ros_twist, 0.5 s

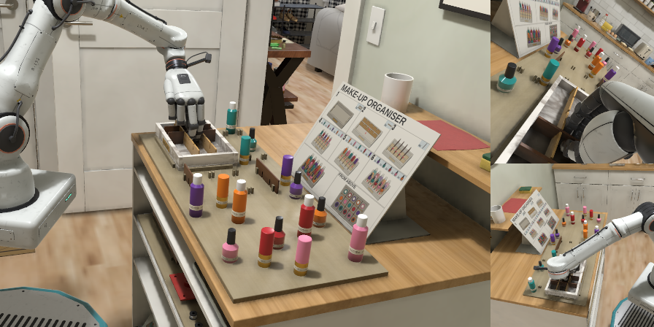R 483 351 57, 8 -6 -100, 42 -90 8, 0, tips 21 55 176, 33 76 177, 9 76 178, -14 61 80, -31 59 72. Camera 702 -1221 668, -3 92 -40, 99 7 8

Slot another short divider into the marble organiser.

twist: {linear: {x: 0.000, y: 0.000, z: 0.017}, angular: {x: 0.00, y: 0.00, z: 0.00}}
gripper: {position: 0.009}
thumb: {thumb_x: -0.001, thumb_y: -0.019, thumb_z: 0.003}
index: {index_x: 0.001, index_y: 0.018, index_z: 0.003}
middle: {middle_x: 0.000, middle_y: 0.017, middle_z: 0.003}
ring: {ring_x: 0.001, ring_y: 0.000, ring_z: 0.003}
little: {little_x: -0.001, little_y: -0.001, little_z: 0.002}
